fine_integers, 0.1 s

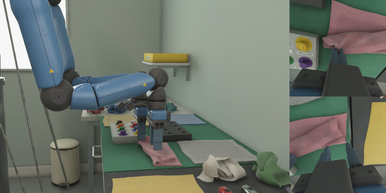R 461 -140 870, 0 0 -100, 0 -100 0, 45. L 441 31 846, 0 0 -100, 1 -100 0, 4. Base. Camera 246 -1070 1181, 18 97 -15, 98 -18 1
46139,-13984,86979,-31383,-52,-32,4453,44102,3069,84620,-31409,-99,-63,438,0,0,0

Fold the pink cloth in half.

45088,-13937,86990,-31404,-38,0,4453,42672,3154,84731,-31425,-76,-46,0,6,10,1
